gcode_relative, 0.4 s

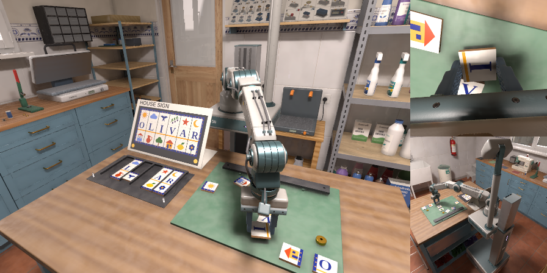R 697 335 43, 0 1 -100, 32 -95 0, 49. Base. Camera 1148 423 531, -79 -44 -43, -47 88 -3

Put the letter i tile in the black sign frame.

G91 G1 X1.7 Y-65.1 Z26.6 A-0.4 B0.0 C-13.1 S38.8
